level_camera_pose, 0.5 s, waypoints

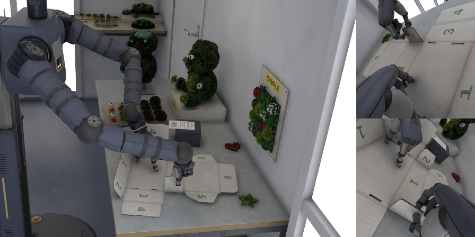R 72 997 1449, 4 100 -1, 7 0 100, 0, tips 17 41 105, 19 55 107, 7 45 63, -10 43 56, -22 42 51. L -51 1023 1611, 0 100 0, -80 0 60, 60, tips 14 5 125, 13 -95 127, 6 -45 63, -10 -43 56, -22 -42 51. Base. Camera 1038, 3 45 89, 100 -7 0
R518749612504600499507500600000t500500500i500500500m500500500r500500500l500500500 L487756653500600500420500560060t500500500i500500500m500500500r500500500l500500500 B500500500

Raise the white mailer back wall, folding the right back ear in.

R507746612526596497507501600001t504519487i504482486l500500501 L487761654498600502420498560041t501484502i502510502l501501500
